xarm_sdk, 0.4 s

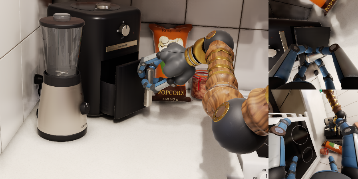R 468 -364 250, 43 72 -54, 90 -33 29, 195, tips 0 -110 179, 109 0 179, 0 109 179, -109 0 179. L 924 6 147, 83 12 -54, -28 -76 -59, 29, tips 0 26 177, 21 4 174, -5 -22 174, -23 -6 174. Camera -40 958 599, 69 -64 -35, -67 -74 5
right.set_servo_cartesian([467.8, -364.4, 250.3, 151.9, -52.6, 93.0])
right.set_gripper_position(850)
right.move_thumb(0.0, -109.6, 178.9)
right.move_index(109.4, 0.0, 179.0)
right.move_middle(0.0, 109.4, 179.0)
right.move_ring(-109.4, 0.0, 179.0)
left.set_servo_cartesian([924.4, 5.8, 147.4, -132.7, -36.7, -52.9])
left.set_gripper_position(125)
left.move_thumb(0.0, 26.3, 177.0)
left.move_index(21.4, 4.1, 174.3)
left.move_middle(-4.6, -22.1, 174.5)
left.move_ring(-22.6, -5.6, 174.4)

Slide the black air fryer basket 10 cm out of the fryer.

right.set_servo_cartesian([467.2, -364.4, 250.8, 151.7, -52.5, 93.1])
left.set_servo_cartesian([896.6, 3.1, 149.6, -132.3, -36.4, -53.1])
left.set_gripper_position(60)
left.move_thumb(-1.0, 0.3, 160.0)
left.move_index(-5.6, -8.8, 155.3)
left.move_middle(7.0, 5.4, 156.5)
left.move_ring(5.4, 14.2, 155.5)
